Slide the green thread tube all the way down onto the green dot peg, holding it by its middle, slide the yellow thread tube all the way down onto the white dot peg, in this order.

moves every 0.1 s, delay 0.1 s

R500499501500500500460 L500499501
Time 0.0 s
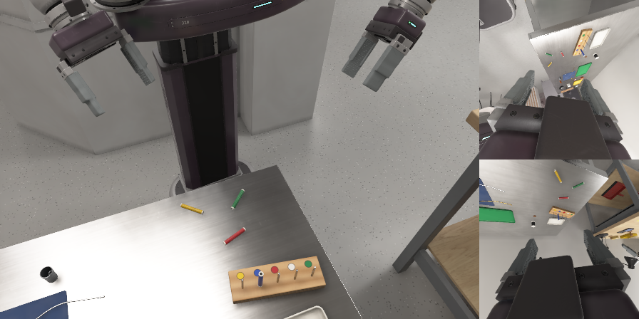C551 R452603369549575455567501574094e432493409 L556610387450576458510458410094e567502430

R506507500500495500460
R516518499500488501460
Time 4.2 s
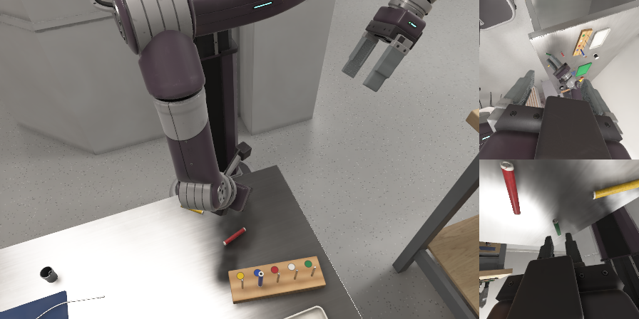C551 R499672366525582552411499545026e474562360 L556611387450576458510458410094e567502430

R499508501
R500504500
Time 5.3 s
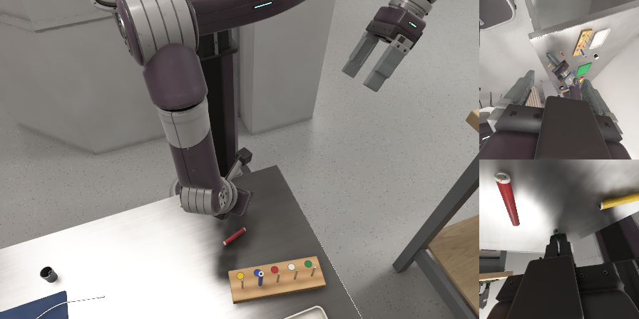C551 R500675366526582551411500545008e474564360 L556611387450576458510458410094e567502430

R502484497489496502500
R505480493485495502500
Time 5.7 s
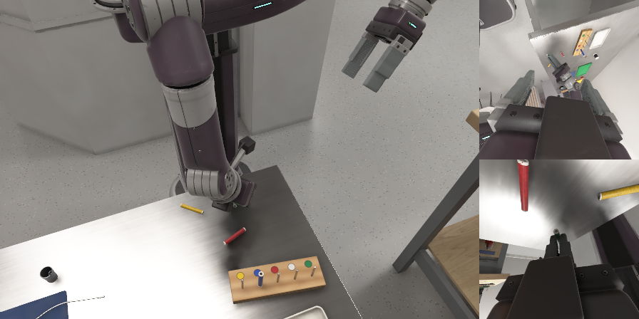C551 R501669364521590537408505540008e479551364 L556611387450576458510458410094e567502430

R512485485482494503500
R514485483482495503500
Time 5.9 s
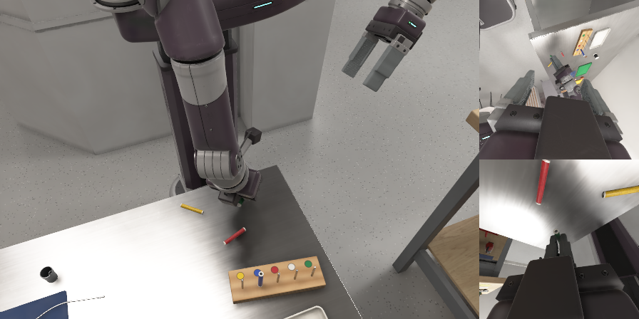C551 R504666361518595526407508535008e482545367 L556610387450576458510458410094e567502430

R515486481482495503500
R515486479482494503500
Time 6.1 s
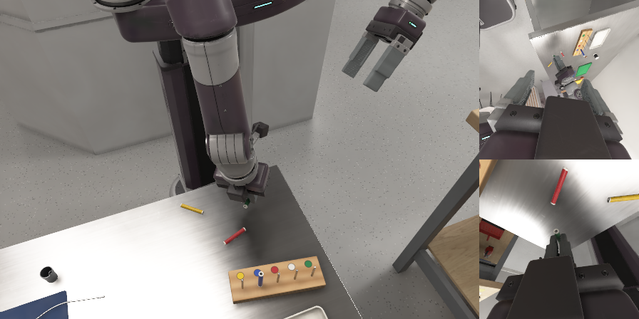C551 R507663356515598513405510530008e485541371 L556611387450576458510458410094e567502430

R516487478482494503500
R514490481485496502500
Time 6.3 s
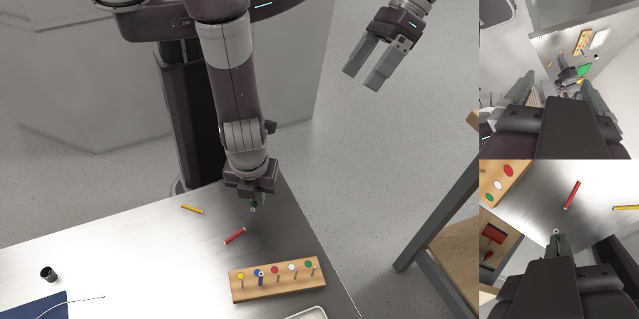C551 R510661353512599504404511526008e487539372 L556611387450576458510458410094e567502430

R510493485489497501500
R509494488491497501500
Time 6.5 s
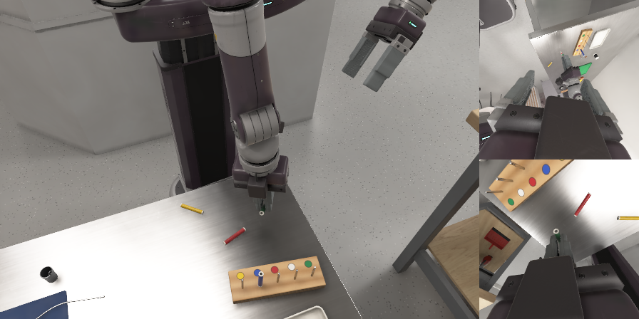C551 R513659348510599493403512521008e491537373 L556611387450576458510458410094e567502430

R510494488490497501500
R513492482487496502500
